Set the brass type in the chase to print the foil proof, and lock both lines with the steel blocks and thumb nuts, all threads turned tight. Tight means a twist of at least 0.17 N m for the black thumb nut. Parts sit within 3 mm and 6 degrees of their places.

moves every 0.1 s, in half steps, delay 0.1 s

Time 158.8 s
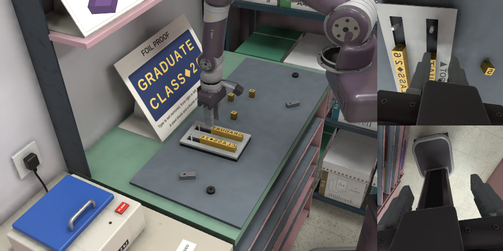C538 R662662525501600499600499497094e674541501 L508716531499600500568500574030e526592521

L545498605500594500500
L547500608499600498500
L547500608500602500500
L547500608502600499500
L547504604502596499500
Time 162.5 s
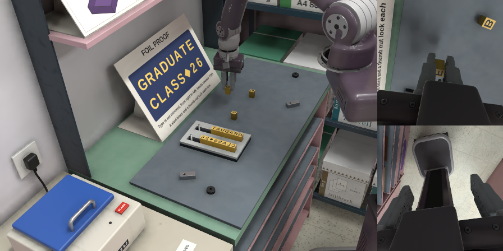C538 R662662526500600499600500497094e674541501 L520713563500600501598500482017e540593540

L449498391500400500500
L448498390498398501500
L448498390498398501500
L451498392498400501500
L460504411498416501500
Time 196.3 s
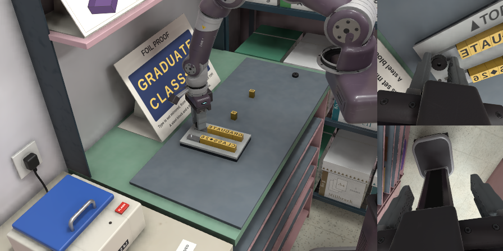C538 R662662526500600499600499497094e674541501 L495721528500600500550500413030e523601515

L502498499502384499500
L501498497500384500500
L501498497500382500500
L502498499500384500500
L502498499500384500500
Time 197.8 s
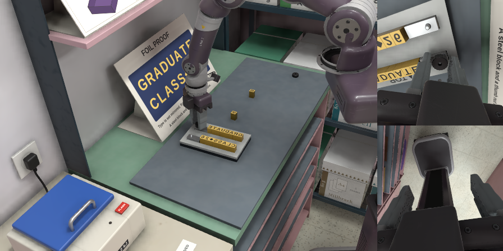C538 R662662526500600499600499497094e674541501 L495721528500600499427501568030e523601515

L502498499500382500500
L500498500500388500500
L502498499500414500500
L502498499501444502491
L502498499501472502500
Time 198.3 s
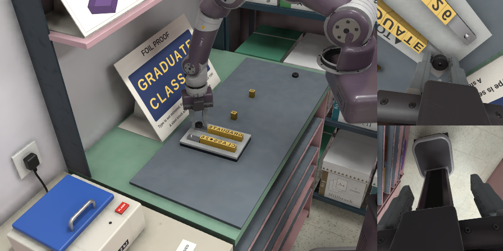C538 R662662526500600499600499497094e674541501 L495721528500600499402500480030e523601515

hold
hold
L504498498500500500495
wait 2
L504498498500520500500
L504498498500544500500
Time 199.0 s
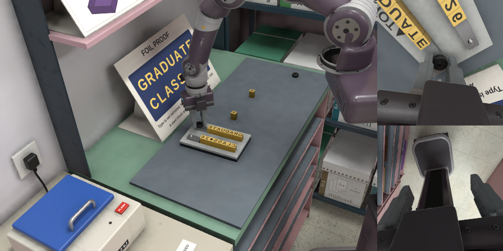C538 R662662526501600499600499497094e674541501 L495721528500600500403500474024e523601515

L504498498500574500500
L504498498500602500500
L504498498500616500500
L504498498500618500500
L504498498500616500500
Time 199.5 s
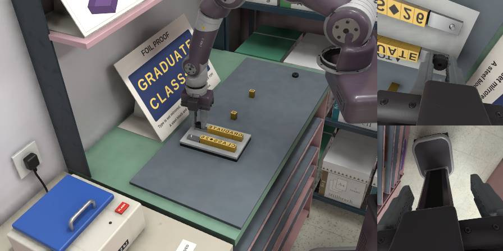C538 R662662526501600499600499497094e674541501 L495721528500600500416500555024e523601515

L504498498498618501500
L504498498498618501500
L504498498500620500500
L504498498499620498500
L504498498498618501500
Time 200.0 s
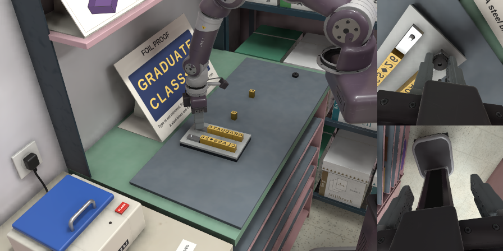C538 R662662526501600499600499497094e674541501 L495721528499600500501500600024e523601515

L504498498498616501500
L504498498498618501500
L504498498498616501500
L504498498500616500500
L504498498500618500500
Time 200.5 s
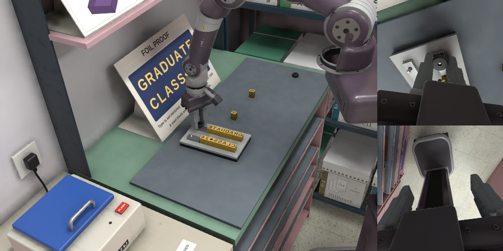C538 R662662526501600499600499497094e674541501 L495721528500600501594500533024e523601515

L504498498498618501500
L504498498498620501500
L504498498498618501500
L504498498500618500500
L504498498500618500500
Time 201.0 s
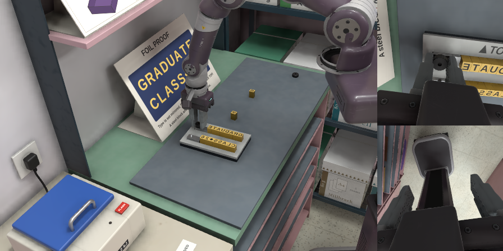C538 R662662526501600499600499497094e674541501 L495721528500600500571500430024e523601515

L504498498500616500500
L504498498500612500500
L504498498500586500500
L504498498500558500510
L504498498500530500506
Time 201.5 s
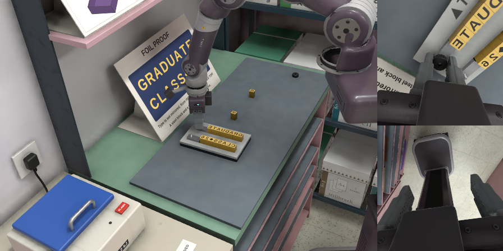C538 R662662526501600499600499497094e674541501 L495721528501600500485500401026e523601515

L500496500500506500500
L500496500500482500500
L499498498501458502500
L501498497501424502500
L502498499500398500500
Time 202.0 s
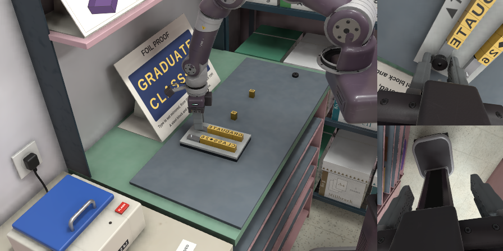C538 R662662526501600499600499497094e674541501 L495721528500600500500500400030e523601515

L502498499500386500500
L502498499500384500500
L502498499500382500500
L502498499500382500500
L502498499502382499500
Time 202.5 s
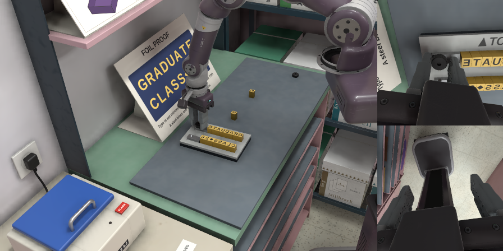C538 R662662526500600499600499497094e674541501 L495721528500600500588500453030e523601515

L502496499502384499500
L502496499500384500500
L502498499500384500500
L502498499500382500500
L502498499500384500500
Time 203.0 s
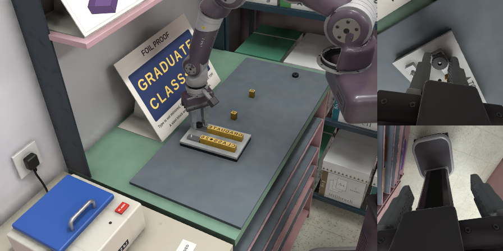C538 R662662526500600499600499497094e674541501 L495721528500600500587500548030e523601515

L502498499502384499500
L502498499502384499500
L502498499500384500500
L502498499500382500500
L502498499500384500500
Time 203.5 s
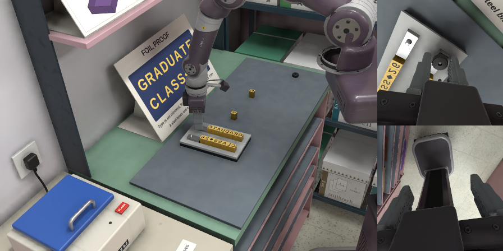C538 R662662526500600499600499497094e674541501 L495721528500600500485500599030e523601515

L502498499500382500500
L502498499501382502500
L502498499501384502500
L504496498502384499500
L504496498502388499500
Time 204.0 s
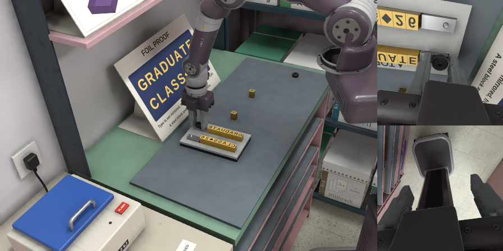C538 R662662526500600499600499497094e674541501 L495721528500600499409500541030e524601515

L502498499500414500500
L502498499500444500491
L502498499501472502500
hold
hold
